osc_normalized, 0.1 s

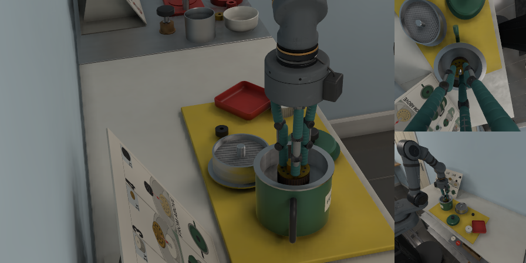R 440 25 132, 0 0 -100, -84 -55 0, 22. Base. Camera 513 933 815, 8 -82 -56, -100 -6 -6

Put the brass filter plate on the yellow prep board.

[0.000, 0.000, 0.025, 0.000, 0.000, 0.000, 0.81, 0.000, 0.000, 0.000]
